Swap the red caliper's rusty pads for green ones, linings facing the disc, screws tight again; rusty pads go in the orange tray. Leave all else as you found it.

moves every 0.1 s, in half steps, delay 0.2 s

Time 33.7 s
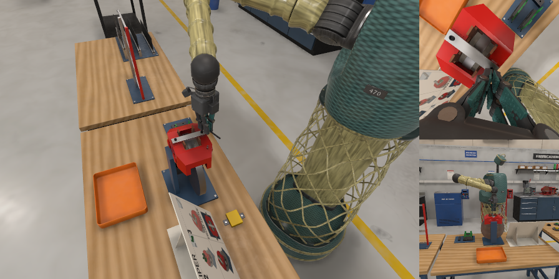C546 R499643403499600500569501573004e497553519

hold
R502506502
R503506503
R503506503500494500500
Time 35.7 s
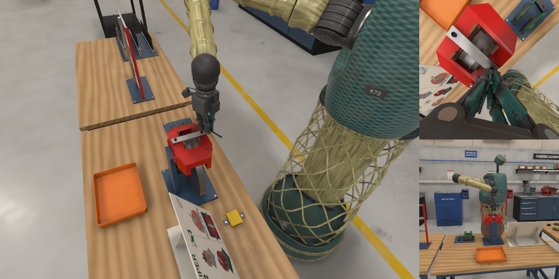C546 R499643403499600500565500576004e497552518

R500506500500494500500
R500506500500488500500
R502506500500486500500
R504506501500490500500
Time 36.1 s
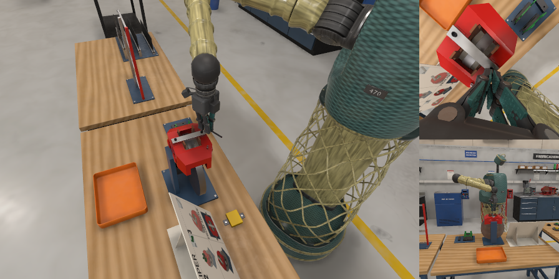C546 R499643403499600500564500577004e497552518

R502506500500508498500
R500506498500528498500
R498506498500528498500
R498508498500518500500
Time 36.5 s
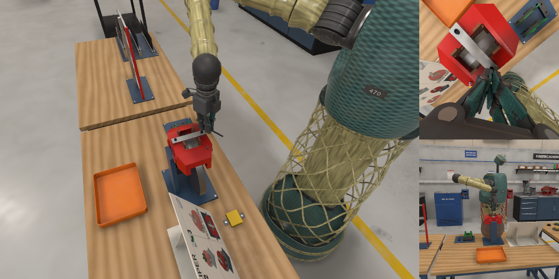C546 R500643403499600500563500577004e497552518

R500508500500498500500
R502508502500482498500
R500506502500484498500
hold
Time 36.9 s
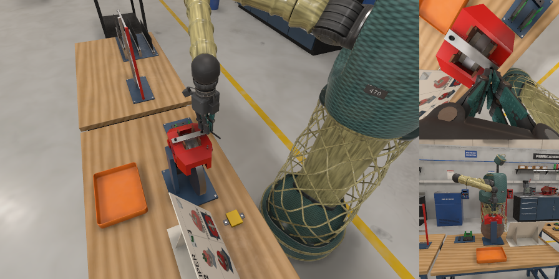C546 R499643403499600501568500573004e497552518

hold
hold
hold
R500506500500494500500
R502506502500488500500
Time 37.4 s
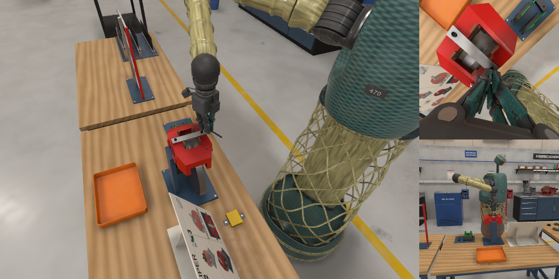C546 R499643403499600500565500576004e497552518

R503506503500486500500
R503506503500490498500
R498506502500508498500
R496506499500528500500
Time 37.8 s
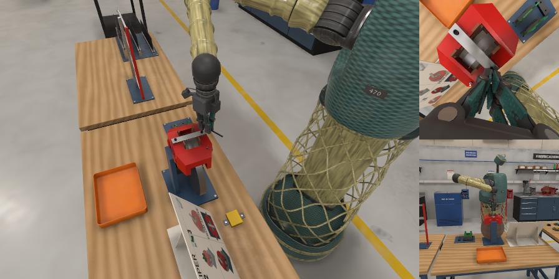C546 R500643403499600500560500580004e497552519

R495508497500530500500e497506495
R497508497500518500500
R500508500500498500500
R502508502500482498500
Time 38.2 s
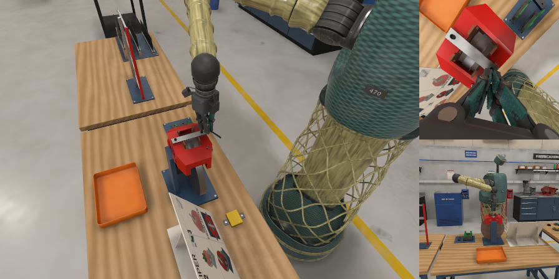C546 R499643403499600500570500572004e497552518

R502506502500484498500
hold
hold
R502506498
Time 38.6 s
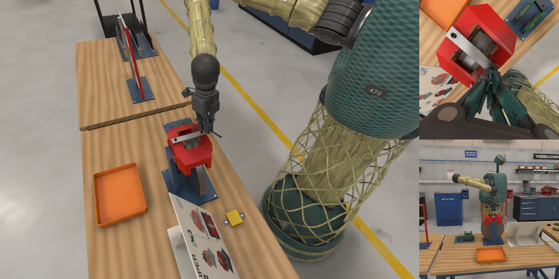C546 R499643403499600500565500576004e497553519

R503506497
R504506499498494500500
R505506503498488498500
R503506503500486498500
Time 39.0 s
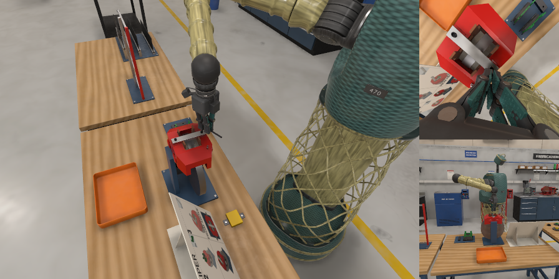C546 R499643403499600501565500576004e497552518

R500506502502488498500
R498506498502508498500
R497508495500528500500
R497508495498530500500
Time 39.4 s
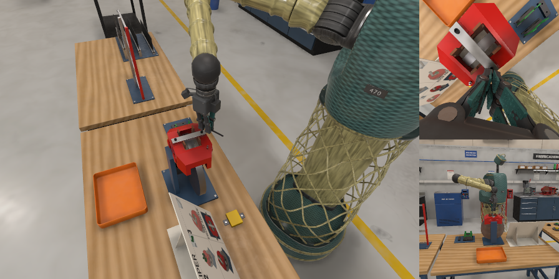C546 R500643403500600500559500581004e497553519

R500508498498518500500
R502506500500498500500
R502508502500482498500
R502506502500484498500
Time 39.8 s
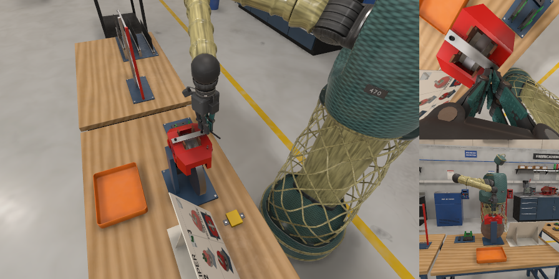C546 R499643403499600500570501571004e497552518

hold
hold
R500504500500500498500
R500504500499500496500
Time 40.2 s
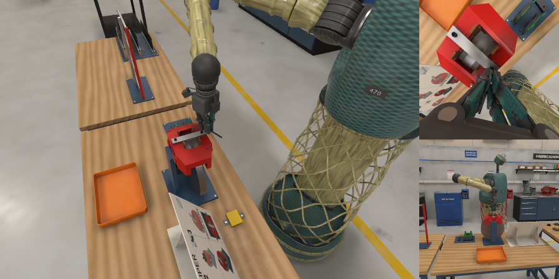C546 R499643403499600500565500576004e497552518

R498502502
R499504504
R499506504
R498508502
